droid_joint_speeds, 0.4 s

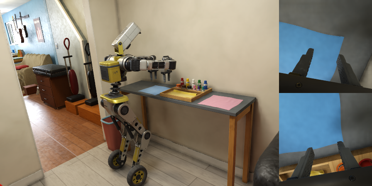R joints 82 24 -84 83 83 -93 -36, 491 -89 95, -2 0 -100, 100 8 -2, 50. L joints 84 26 -87 88 -95 91 -24, 476 96 95, -2 0 -100, 100 8 -2, 50. Torso joints 380. Base. Camera -882 -1576 598, 55 79 -29, 80 -59 -9

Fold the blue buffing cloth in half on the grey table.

[-0.23, -0.19, -0.08, -0.48, -0.17, 0.25, -0.25, 0.55, -0.22, -0.16, -0.11, -0.45, -0.15, -0.25, -0.29, 0.55, 0.000, 0.000, 0.000, 0.000]
